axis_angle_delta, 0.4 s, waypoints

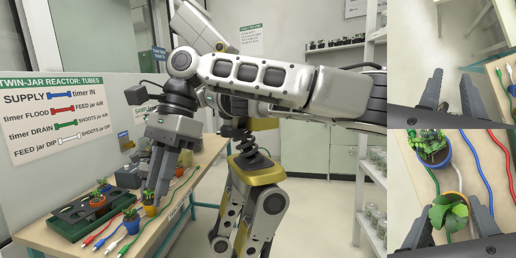R 370 142 50, 27 34 -90, 77 -63 0, 49. L 305 443 248, 37 20 -91, 48 -88 0, 25. Base. Camera 268 776 408, -10 -97 -21, -99 13 -10

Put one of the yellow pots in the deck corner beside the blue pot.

right position: 0.4 -0.4 2.1; rotation: -0.75 -0.66 -0.07 0.1; gripper: 4.8
base: 0.0 0.0 0.0
